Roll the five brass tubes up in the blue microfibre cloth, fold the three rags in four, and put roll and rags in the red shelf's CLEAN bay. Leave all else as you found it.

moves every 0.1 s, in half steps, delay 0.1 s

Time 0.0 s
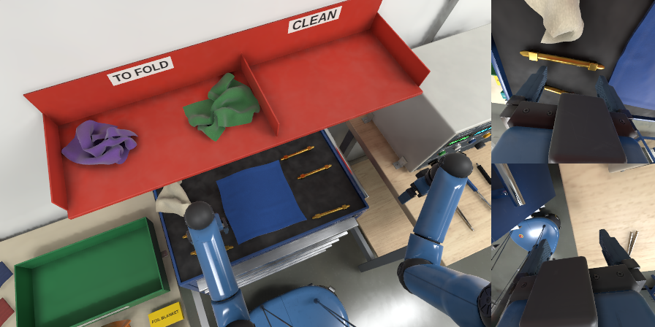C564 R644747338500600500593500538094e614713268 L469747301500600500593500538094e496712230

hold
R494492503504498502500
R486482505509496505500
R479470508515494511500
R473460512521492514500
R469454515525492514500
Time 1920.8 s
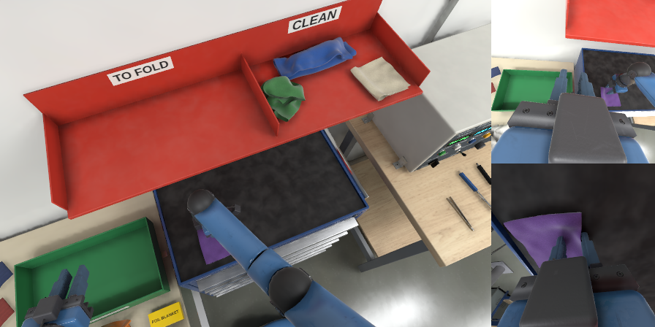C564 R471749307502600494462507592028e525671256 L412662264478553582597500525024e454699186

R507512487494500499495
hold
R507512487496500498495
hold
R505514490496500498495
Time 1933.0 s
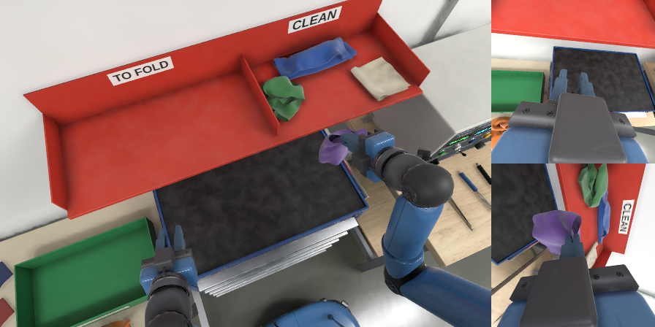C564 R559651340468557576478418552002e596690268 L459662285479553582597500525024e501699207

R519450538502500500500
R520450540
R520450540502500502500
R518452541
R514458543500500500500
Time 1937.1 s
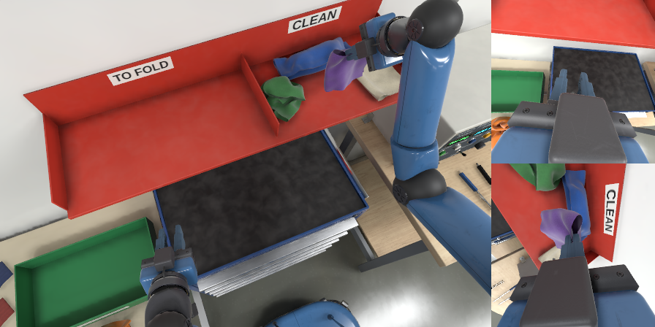C564 R562630382476578557470438572002e591648306 L459662285479553582597500525024e501699207

R513510467510500505500
R513512469510500505500
R512514473510500503500
R510518477506500501500
R505526488500500500500
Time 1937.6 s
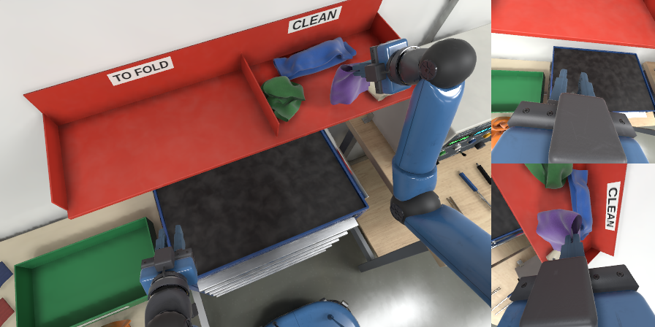C564 R565633373473571565473430565002e594661300 L459662285479553582597500525024e501699207

R500534500494500499500
R497536508490500495500
R493534515487500493500
R492532519486500495500
R490530523486500495500
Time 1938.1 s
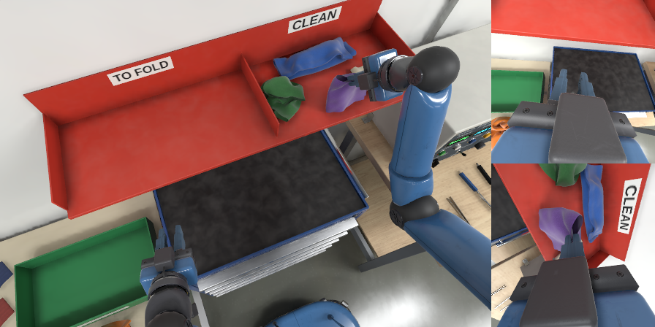C564 R565642375476577559470436571002e595664298 L459662285479553582597500525024e501699207

R490528523485500493500
R490526523485500493500
R490524523488500495500
R490524525488500495500
R490524525485500493500
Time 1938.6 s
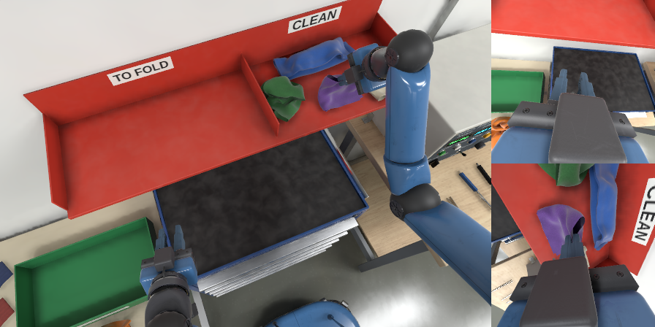C564 R562650381480586548467448579002e593658301 L459662285479553582597500525024e501699207

R490524525485500493500
R490524525488500495500
R490522527490500495500
R488520527490500495500
R488522527488500495500
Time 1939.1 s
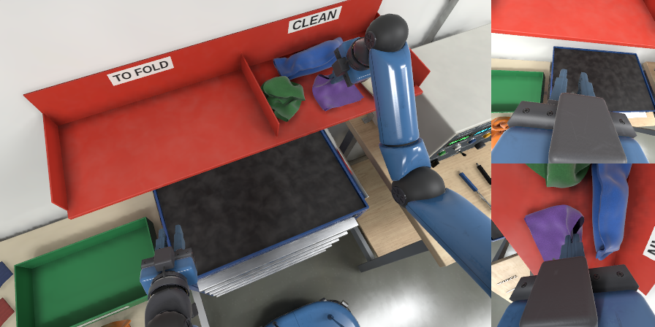C564 R559657389485592536464461585002e591649306 L459662285479553582597500525024e501699207

R490522527488500495500
R490522525492500497500
R492518521494500499500
R493514515496500498500
R499506506
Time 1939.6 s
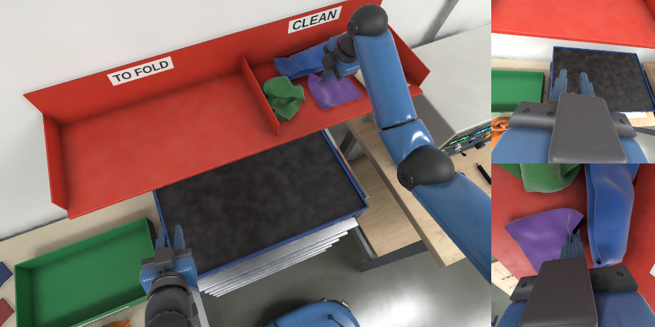C564 R556663396489596527463471588002e589636310 L459662285479553582597500525024e501699207

hold
hold
hold
R500500500500500500520
hold
hold
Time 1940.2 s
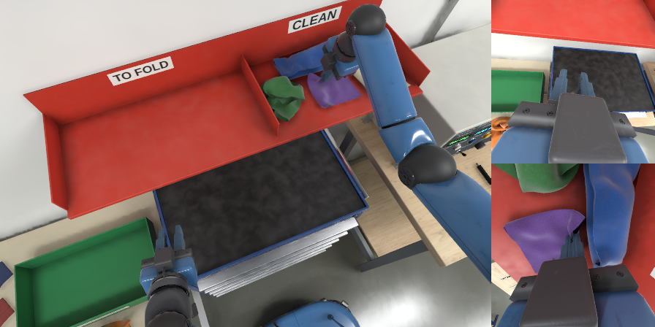C564 R556664396489596527463471588002e589634310 L459662285479553582597500525024e501699207

hold
hold
hold
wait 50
R498490502
R498480504
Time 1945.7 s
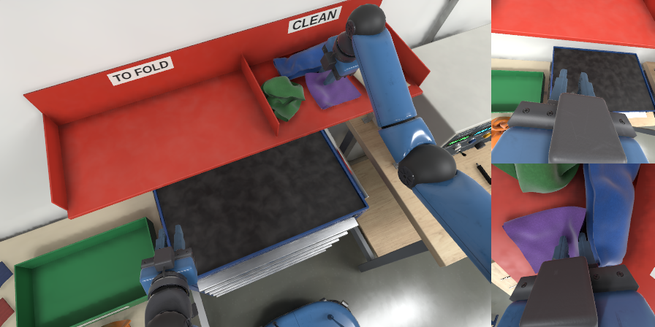C564 R556664396489596527463471588022e589634310 L459662285479553582597500525024e501699207

R498466504502502502500
R498458504504502502500
R502454498506500501500
R507454487508500503500
R514460479515500507500
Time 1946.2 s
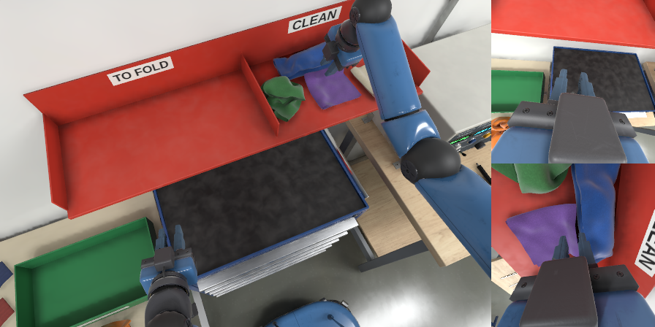C564 R555655397488595529464468588022e589630311 L459662285479553582597500525024e501699207

R519468470521500508500
R523472466521500510500
R523472464521500510500
R523472464521500508500
R523474464521500508500
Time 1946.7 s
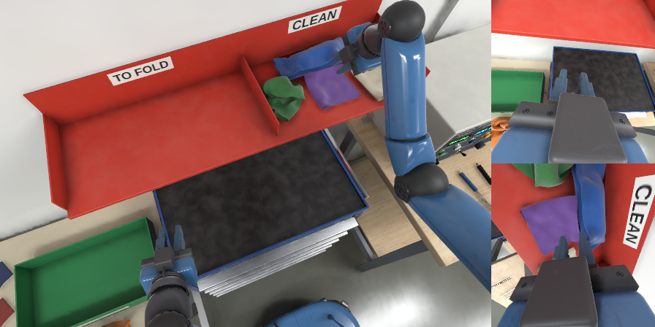C564 R560645389481587546467450580022e592648306 L459662285479553582597500525024e501699207

R525478466521500508500
R529482467521500508500
R536492471517500507500
R542502474515500507500
R544506476515500507500
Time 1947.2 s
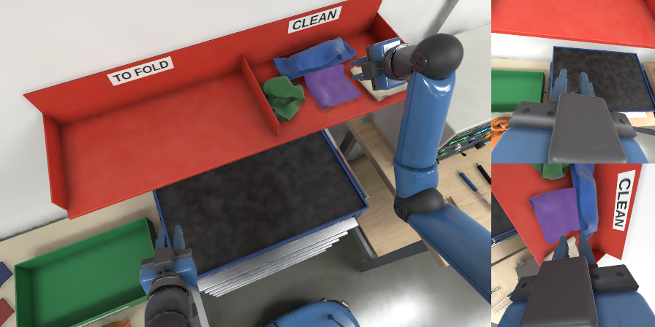C564 R568640380475574562472433569022e597662300 L459662285479553582597500525024e501699207

R546506478515500507500
R546506478514500505500
R544506476514498505500
R544506476513498507500
R546506476513500507500
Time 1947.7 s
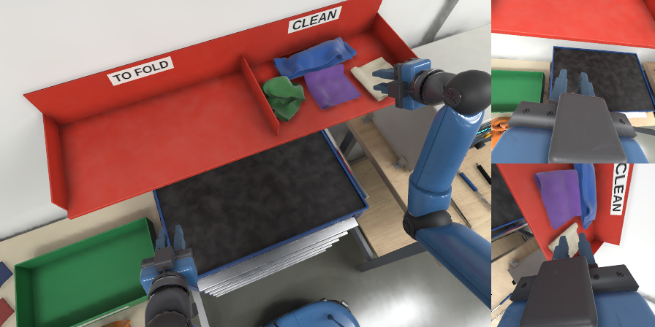C564 R581641373470563572476422558022e607674293 L459662285479553582597500525024e501699207

R546508476515502507500
R546508476515500507500
R546506476514500505500
R544506478514500505500
R536504481512500505500
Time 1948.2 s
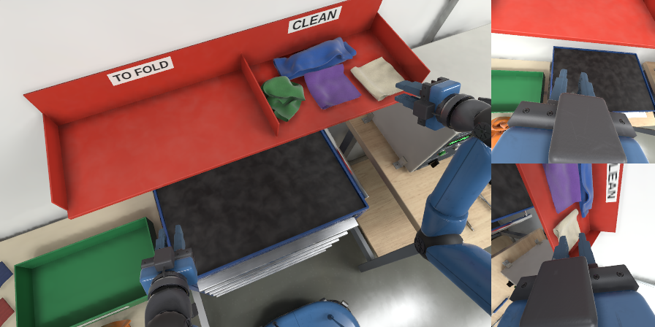C564 R594643366467550580481414547022e616685283 L459662285479553582597500525024e501699207

R527502486508500503500
R513502493504500502500
hold
hold
hold
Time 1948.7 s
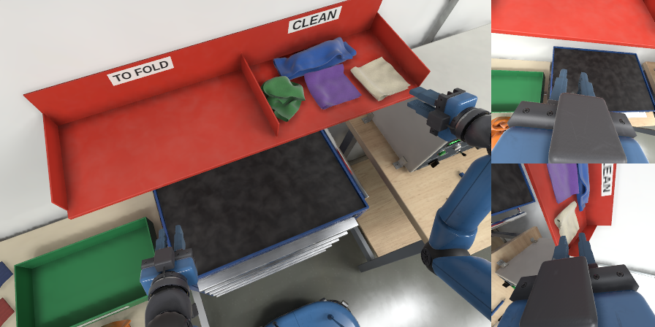C564 R600644363465544583483410541022e620689277 L459661285479553582597500525024e501699207

R486496501495502507514
R470494501489506513500
R456492502483510518500
R444490505480512524500
R438490504480512526500
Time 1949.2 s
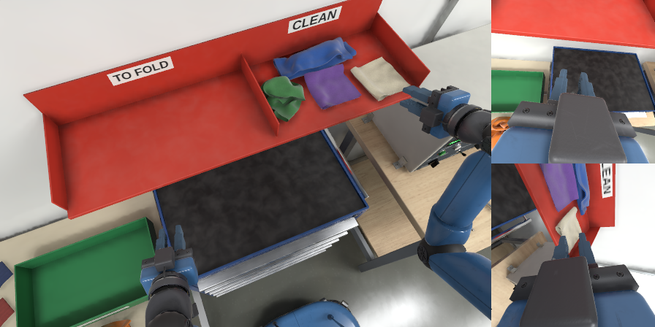C564 R594643364465547581493412548029e617687280 L459661285479553582597500525024e501699207

R440488503480512524500
R442488503478512524500
R442490503478512526500
R442490505478512524500
R440492507478512522500
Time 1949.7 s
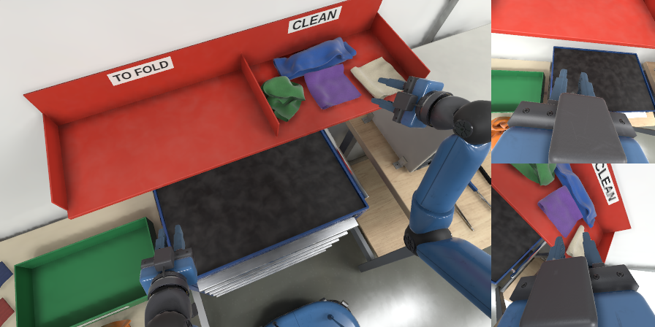C564 R577640365462554575520426564036e607680287 L459662285479553582597500525024e501699207

R439496511478514520500
R439500513476516518500
R439502513474516518500
R439502513474514518500
R441502513476514518500
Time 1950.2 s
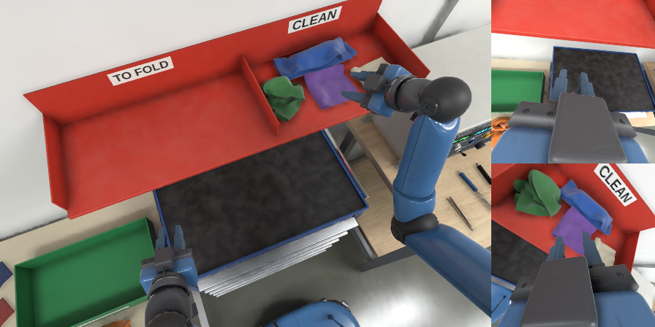C564 R560640368461563567543448574036e597672292 L459662285479553582597500525024e501699207

R441500513476516518500
R439500513476516518500
R439502513476516518500
R441506517477514514500
R442512523479514512500
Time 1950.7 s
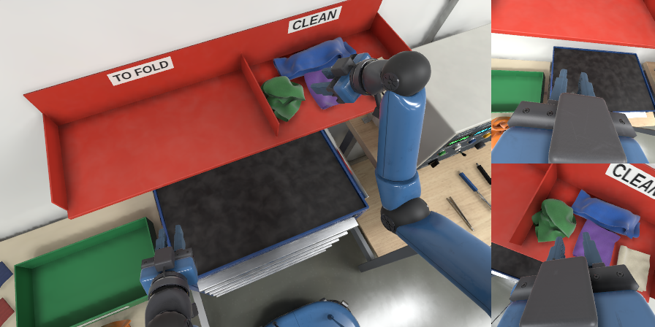C564 R543641372458571556561476576036e588663296 L459662285479553582597500525024e501699207

R442520527479514508500
R445526531480512506500
R447530533482512504500
R453534530482512504500
R470546519488506503500
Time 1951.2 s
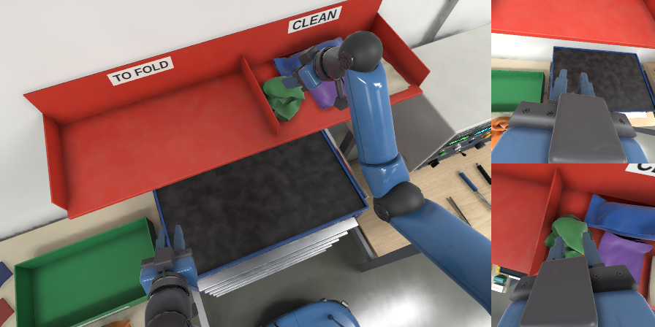C564 R527647380460579546571496570036e581651299 L459662285479553582597500525024e501699207

R485558509
R496554504
R500542502
R502522502
R502506500
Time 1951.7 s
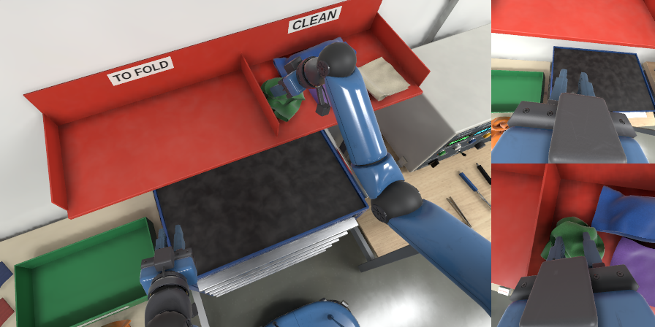C564 R522660383460581543573500568036e580653298 L459662285479553582597500525024e501699207

hold
hold
R500500500
R500504500
R500508500
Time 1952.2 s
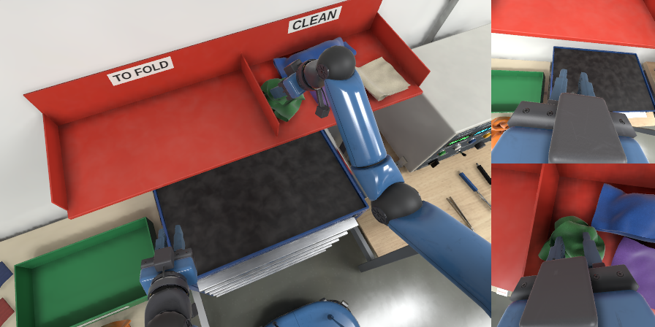C564 R522661384460581543573500568036e580653298 L459662285479553582597500525024e501699207

R500510500
R500508500
R500508500
R500510500
R500512500
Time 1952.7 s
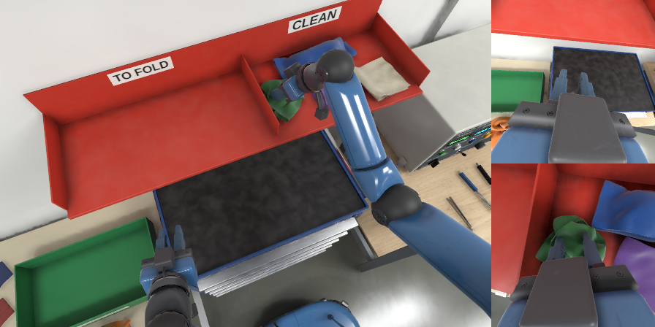C564 R522664384460581543573500568036e580655298 L459662285479553582597500525024e501699207

R500514500
R500514500
hold
hold
hold
R502500498498500498490
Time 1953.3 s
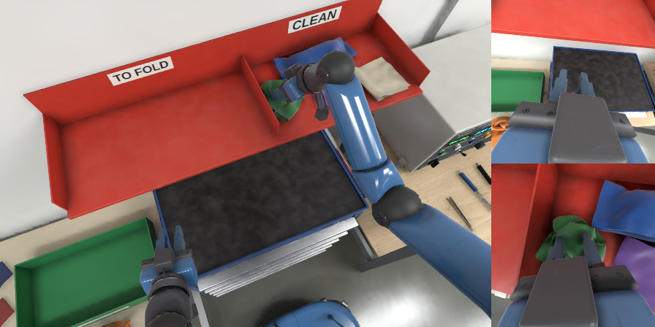C564 R522664383459580544573500568036e581655297 L459661285479553582597500525024e501699207

R502484496498502498490
R503464494498502498490
R505454488
R508460477502500500490
R511476467504500504500
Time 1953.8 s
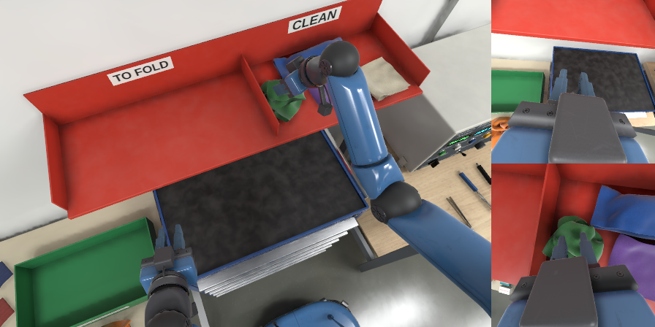C564 R523656381460581543574500567026e580653298 L459662285479553582597500525024e501699207

R513492461507500505500
R513504461507500505500
R509522471505500506500
R504536482505498506500
R503538488
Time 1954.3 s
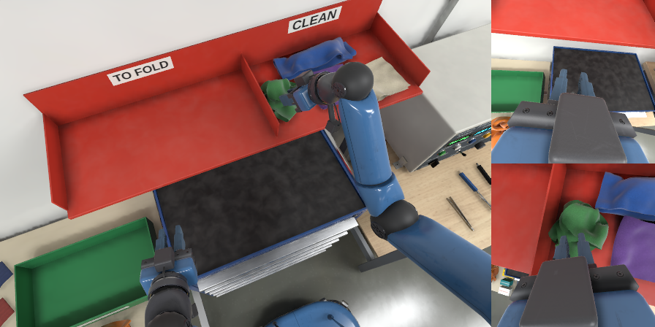C564 R526658372457577547574500567020e582663293 L459661285479553582597500525024e501699207

R501530492502500502500
R500516496
hold
hold
hold
R502502500
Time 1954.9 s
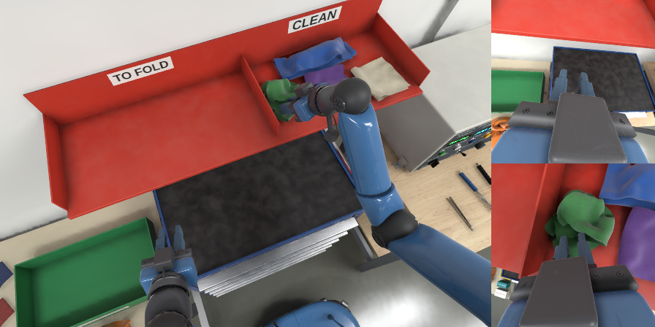C564 R526663371455575548574500568020e584669289 L459662285479553582597500525024e501699207

R502506500
R500508500
R500508498
R500510498
R500512500
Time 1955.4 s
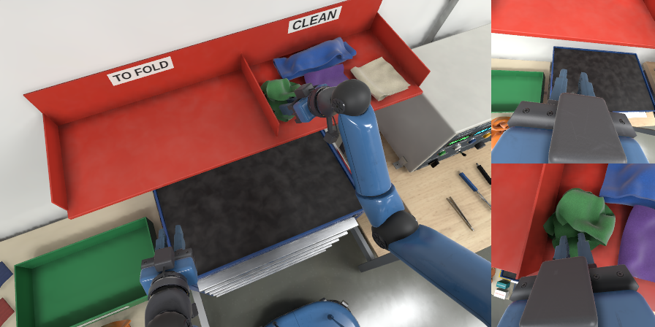C564 R526664371455575549574500568020e585670288 L459661285479553582597500525024e501699207

R502516498
R503518492
R505516488
R505516488
R507514487
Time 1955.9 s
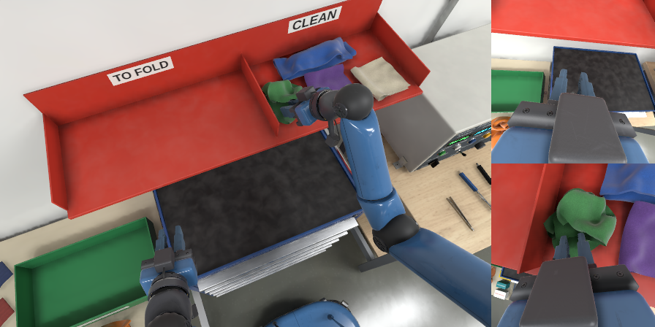C564 R527664369455574550574500568020e585671287 L459661284479553582597500525024e501699207

R507514485
R507514485
R505514486
R503514490
hold
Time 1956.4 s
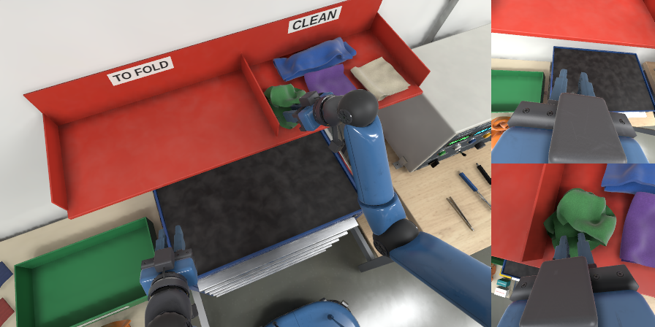C564 R529664365455574549574500568020e586674285 L459661284479553582597500525024e501699207

hold
hold
R502496498500500498520
R506476495500500500500
R514456495505498506500
R527448492509498507500
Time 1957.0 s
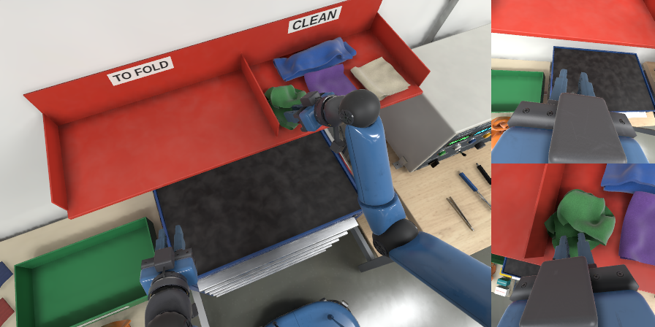C564 R529662364455574550574500568020e586673286 L459662285479553582597500525024e501699207

R545452486511498509500
R559462483511498511500
R565468482513498513500
R565470482513498513500
R563474484513496513500
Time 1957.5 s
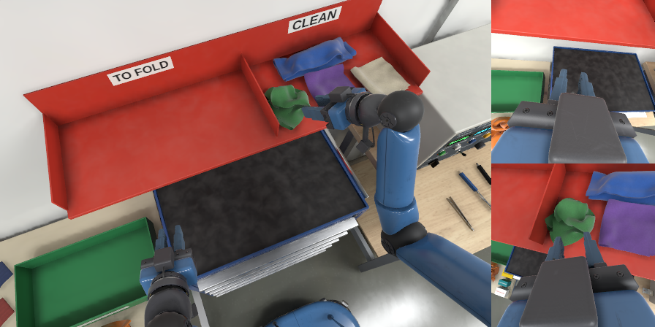C564 R542650360447564556572500569040e593677285 L459661285479553582597500525024e501699207

R563478486513496513500
R565488488511498511500
R567498490507500507500
R572504492507500507500
R572506494507500507500
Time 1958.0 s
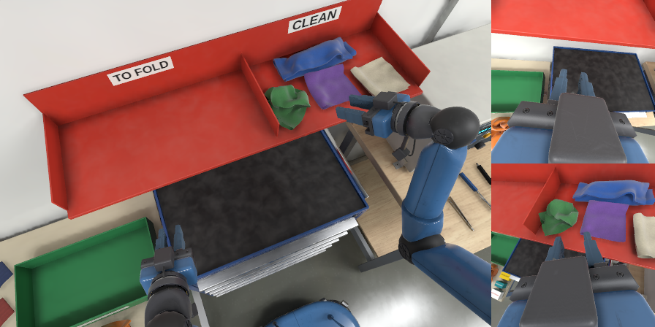C564 R560645357440551561571500570040e606684282 L459662285479553582597500525024e501699207

R572508494507500507500
R572508494507500505500
R572508494507500505500
R568506492507500507500
R556506493507500505500
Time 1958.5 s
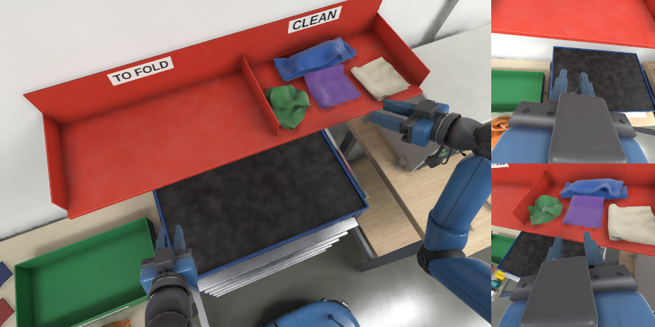C564 R581647355437543564571500570040e619690275 L459662285479553582597500525024e501699207

R542504496504500504500
R522502498
hold
R500500500
hold
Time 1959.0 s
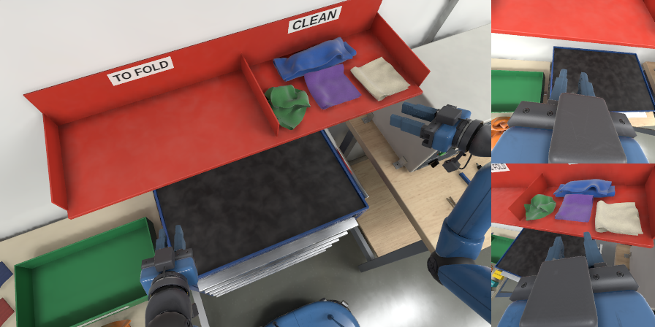C564 R590648354435539565571500570040e624692271 L459661285479553582597500525024e501699207

R498500500500502500520
R489500509498504498500
R478500518496506496500
R466500529491510493500
R457502538489514491500
